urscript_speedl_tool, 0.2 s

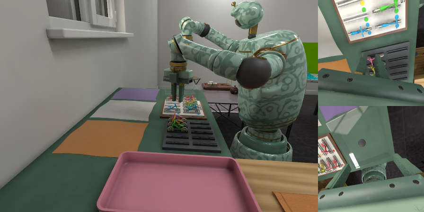R 162 148 1156, 0 100 0, 18 0 98, 110. L 78 242 739, 1 100 1, 85 -1 -53, 19. Base. Camera 346, 0 35 94, 100 -1 0

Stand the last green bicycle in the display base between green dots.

speedl(in_tool([0.000, 0.000, 0.000, 0.00, 0.00, 0.00]), a=5) # right
rq_move(0) # right
speedl(in_tool([-0.061, 0.046, 0.004, 0.04, 0.00, 0.73]), a=5) # left
rq_move(211) # left
set_base([0.000, 0.000, 0.00])
